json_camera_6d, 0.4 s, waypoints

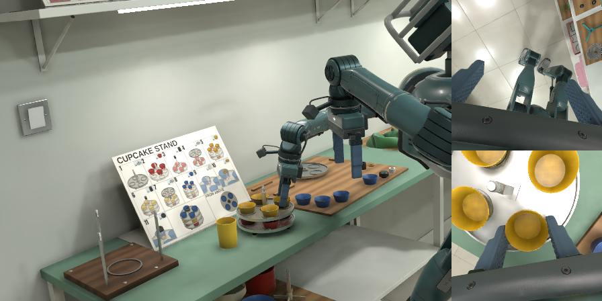R 170 148 1766, -14 96 26, -1 -26 96, 52. L 269 31 1283, 10 96 26, -12 -24 96, 110. Base. Camera 689, -10 -96 -26
{"right": {"position": [0.170, 0.148, 1.766], "rotation": [-0.991, -0.130, -0.042, -0.006, -0.263, 0.965], "gripper": 0.052}, "left": {"position": [0.269, 0.031, 1.283], "rotation": [-0.988, 0.126, -0.090, -0.119, -0.245, 0.962], "gripper": 0.110}, "base": [0.000, 0.000, 0.000]}

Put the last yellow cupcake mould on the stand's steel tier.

{"right": {"position": [0.170, 0.148, 1.767], "rotation": [-0.990, -0.132, -0.044, -0.008, -0.258, 0.966], "gripper": 0.063}, "left": {"position": [0.269, 0.031, 1.283], "rotation": [-0.988, 0.126, -0.090, -0.119, -0.245, 0.962], "gripper": 0.110}, "base": [0.000, 0.000, 0.000]}
